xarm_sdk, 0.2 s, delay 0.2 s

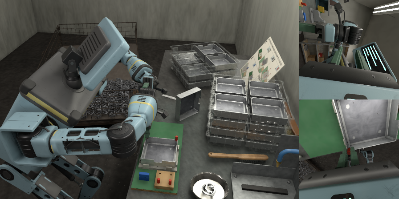R 443 76 84, 0 -1 -100, 4 -100 1, 10. L 408 181 243, 4 -95 31, -3 31 95, 40. Base. Camera 662 -1001 989, -16 82 -54, 98 19 0
right.set_servo_cartesian([443.0, 75.9, 83.8, 179.5, -0.2, 2.2])
right.set_gripper_position(80)
left.set_servo_cartesian([407.8, 181.0, 243.4, 72.1, -0.7, 2.6])
left.set_gripper_position(307)
base.move(0.0, 0.0, 0.0)

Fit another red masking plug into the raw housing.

right.set_servo_cartesian([443.1, 75.9, 89.8, 179.4, 0.0, 2.3])
right.set_gripper_position(0)
left.set_servo_cartesian([408.9, 181.5, 243.1, 72.0, -0.7, 2.6])
